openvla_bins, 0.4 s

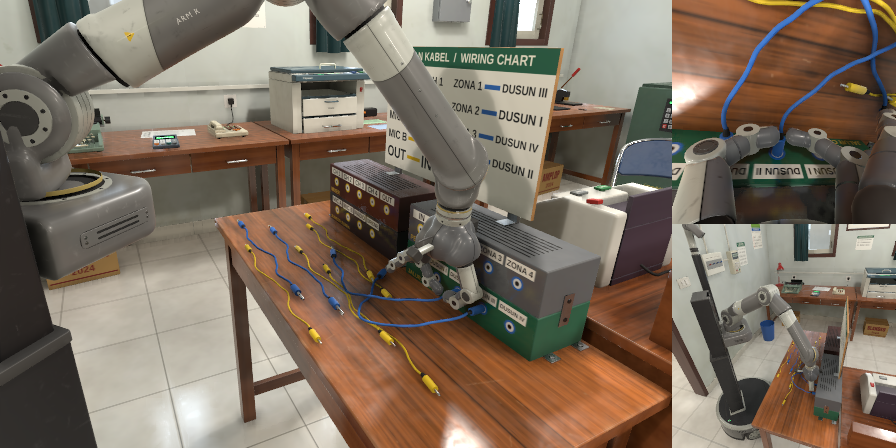R 207 140 878, 2 85 52, -56 -42 72, 7, tips 0 -17 158, 30 120 161, 0 13 159, -30 120 161. Base. Camera 494, 0 -93 -37

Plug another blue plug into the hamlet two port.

128 128 128 128 128 128 35 128 127 127 128 128 128 128 128 128 128 128 127 128 128 128
